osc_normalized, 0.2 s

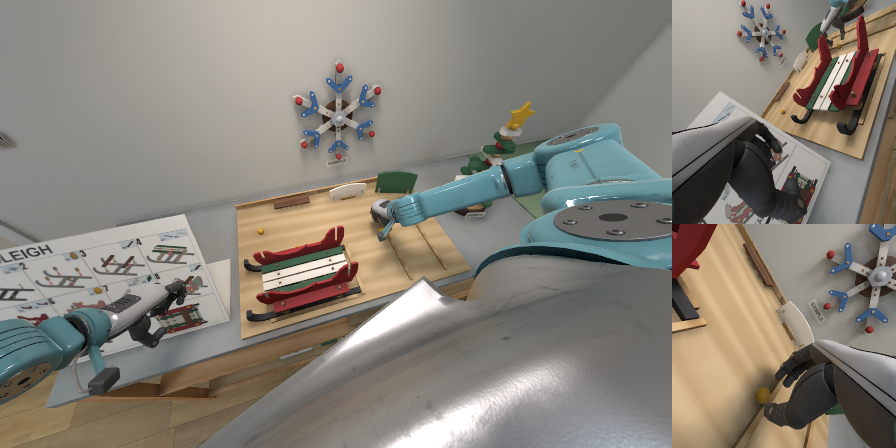R 387 -437 60, -3 -22 -97, 99 -15 0, 35, tips 15 22 124, 24 72 125, 6 72 125. L 398 157 166, 0 -1 -100, -70 71 0, 27, tips 16 -18 107, 16 -76 108, 6 -43 74. Base. Head -35 52. Camera 96 -43 653, 51 -35 -79, -57 -82 0

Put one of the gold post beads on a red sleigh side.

[0.001, 0.000, -0.071, 0.000, 0.000, 0.007, 0.28, 0.000, 0.000, 0.000, 0.000, 0.000, 0.000, 0.000, 0.000, 0.000, 0.000, 0.000, 0.000, 0.000, 0.000, 0.000, 0.44, 0.000, 0.000, 0.000, 0.000, 0.000, 0.000, 0.000, 0.000, 0.000, 0.000, 0.000, 0.000, 0.000, 0.000]
